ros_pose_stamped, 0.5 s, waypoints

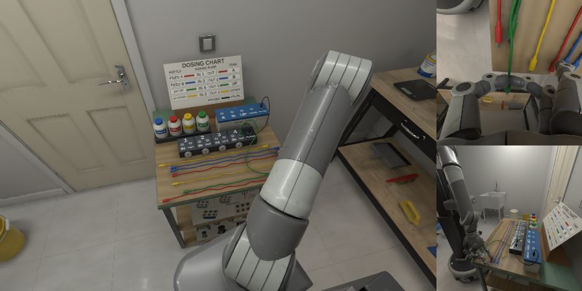R 354 -475 805, 0 -15 -99, 98 -20 3, 0, tips 0 -12 158, 30 98 175, 0 9 160, -30 96 176. Base. Head -28 50. Camera 8 121 1664, 57 -30 -77, -46 -89 0
pose: {position: {x: 0.3542, y: -0.4745, z: 0.8052}, orientation: {x: 0.775, y: 0.628, z: -0.050, w: 0.058}}
gripper: {position: 0.0000}
thumb: {thumb_x: 0.0000, thumb_y: -0.0123, thumb_z: 0.1584}
index: {index_x: 0.0303, index_y: 0.0981, index_z: 0.1752}
middle: {middle_x: 0.0000, middle_y: 0.0088, middle_z: 0.1603}
ring: {ring_x: -0.0303, ring_y: 0.0956, ring_z: 0.1758}
base: {forward: 0.0000, left: 0.0000, turn_left: 0.000}
head: {pan: -0.480, tilt: 0.878}

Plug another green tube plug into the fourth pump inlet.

pose: {position: {x: 0.3546, y: -0.4744, z: 0.8054}, orientation: {x: 0.775, y: 0.628, z: -0.050, w: 0.059}}
gripper: {position: 0.0005}
thumb: {thumb_x: 0.0000, thumb_y: 0.0030, thumb_z: 0.1478}
index: {index_x: 0.0303, index_y: 0.0949, index_z: 0.1761}
middle: {middle_x: 0.0000, middle_y: -0.0160, middle_z: 0.1431}
ring: {ring_x: -0.0303, ring_y: 0.0940, ring_z: 0.1764}
